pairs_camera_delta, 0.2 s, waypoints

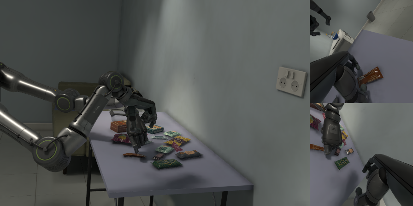R -37 108 1391, 26 96 7, 69 -24 68, 33, tips 18 20 133, 18 92 134, 7 51 88, -12 48 78, -25 46 71. L -88 225 1651, 17 95 25, -15 -23 96, 32, tips 18 -21 132, 18 -91 133, 7 -52 88, -12 -48 79, -25 -46 71. Camera 613, 9 -97 -21

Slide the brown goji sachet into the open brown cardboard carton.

R: position x=+0 y=+0 z=+0 rotation rx=-0.1 ry=-0.1 rz=+0.3 grip=-1 thumb thumb_x=+0 thumb_y=+0 thumb_z=+0 index index_x=+0 index_y=+0 index_z=+0 middle middle_x=+0 middle_y=+0 middle_z=+0 ring ring_x=+0 ring_y=+0 ring_z=+0 little little_x=+0 little_y=+0 little_z=+0 | L: position x=+1 y=+12 z=+3 rotation rx=-0.8 ry=+0.7 rz=+0.1 grip=+1 thumb thumb_x=+0 thumb_y=+0 thumb_z=+0 index index_x=-1 index_y=+0 index_z=+0 middle middle_x=+0 middle_y=+0 middle_z=+0 ring ring_x=+0 ring_y=+0 ring_z=+0 little little_x=+0 little_y=+0 little_z=+0
